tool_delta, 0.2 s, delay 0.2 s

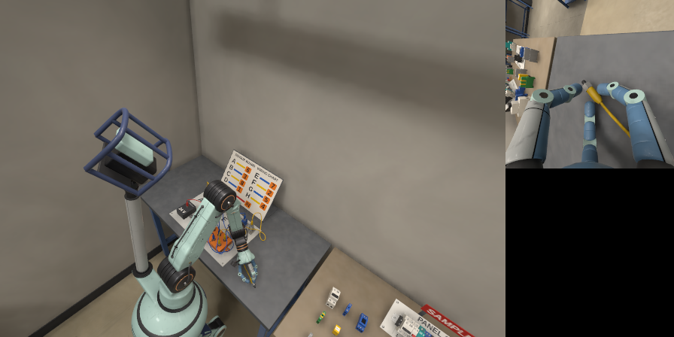R 82 1175 544, 35 64 -68, -29 77 57, 27, tips 0 -22 147, 19 11 147, -18 11 147. Base. Camera 1191, 5 64 77, 100 -7 0

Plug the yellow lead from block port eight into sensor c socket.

R500505508500500500501t500500499i500502500m499502500
